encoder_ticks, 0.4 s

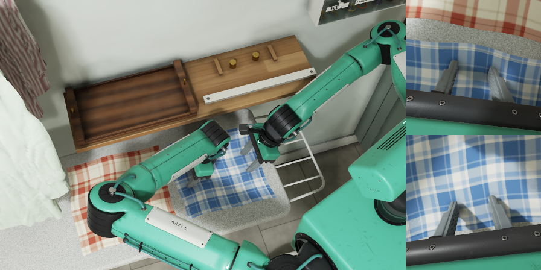R joints 79 31 -103 120 -120 56 27, 460 7 895, 16 40 -90, 93 -36 0, 48. L joints 91 32 -114 111 -108 86 -28, 524 178 895, 12 33 -94, 93 -36 0, 49. Torso joints 673. Base. Camera -41 532 2311, 40 -29 -87, -59 -81 0
2944,2402,880,3413,685,2684,2360,48,3087,2408,751,3312,819,3026,1732,49,673,0,0,2048

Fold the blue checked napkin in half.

2943,2401,878,3409,689,2683,2355,38,3085,2408,749,3310,817,3023,1731,39,673,0,0,2048
